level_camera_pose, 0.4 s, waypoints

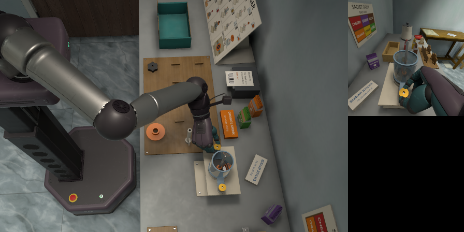R 167 1014 369, 48 86 -13, -25 -1 -97, 8, tips 14 29 124, 15 61 125, 7 44 68, -10 40 61, -21 39 55. Base. Camera 1163, 1 90 44, 100 -1 0
R542753342548586487475499403008t500500500i500500500m500500500r500500500l500500500 B500500500

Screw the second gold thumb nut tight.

R542753342544587475452499412000t505535485i507467483m500500496r500501496l500500498
